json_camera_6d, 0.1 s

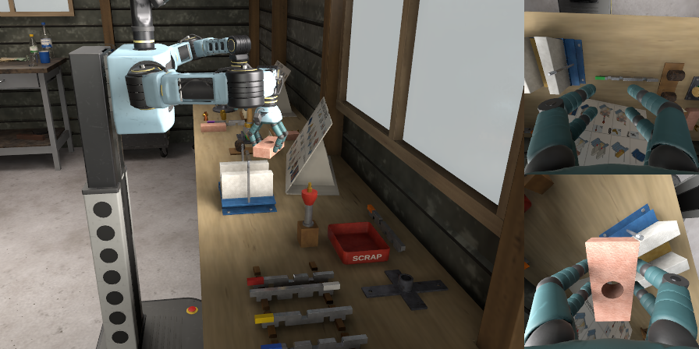R 19 -92 1471, 1 93 37, -92 -14 36, 50, tips 19 -32 130, 19 34 131, -19 34 131, -19 -32 131. L -84 -262 1726, 0 93 37, -17 -37 91, 41, tips 19 29 131, 19 -29 131, -19 -29 131, -19 28 131. Base. Camera 677, 0 -93 -37
{"right": {"position": [0.019, -0.092, 1.471], "rotation": [-0.384, 0.347, -0.856, -0.923, -0.136, 0.359], "gripper": 0.050, "thumb": [0.019, -0.032, 0.130], "index": [0.019, 0.034, 0.131], "middle": [-0.019, 0.034, 0.131], "ring": [-0.019, -0.032, 0.131]}, "left": {"position": [-0.084, -0.262, 1.726], "rotation": [-0.986, 0.059, -0.158, -0.169, -0.367, 0.915], "gripper": 0.041, "thumb": [0.019, 0.029, 0.131], "index": [0.019, -0.029, 0.131], "middle": [-0.019, -0.029, 0.131], "ring": [-0.019, 0.028, 0.131]}, "base": [0.000, 0.000, 0.000]}

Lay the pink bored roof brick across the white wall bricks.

{"right": {"position": [-0.038, -0.111, 1.503], "rotation": [0.025, 0.374, -0.927, -1.000, 0.007, -0.023], "gripper": 0.035, "thumb": [0.018, 0.000, 0.119], "index": [0.019, -0.015, 0.108], "middle": [-0.019, -0.014, 0.108], "ring": [-0.019, 0.015, 0.108]}, "left": {"position": [-0.084, -0.262, 1.726], "rotation": [-0.986, 0.060, -0.158, -0.168, -0.366, 0.915], "gripper": 0.042, "thumb": [0.019, 0.029, 0.131], "index": [0.019, -0.030, 0.131], "middle": [-0.019, -0.029, 0.131], "ring": [-0.019, 0.028, 0.131]}, "base": [0.000, 0.000, 0.000]}
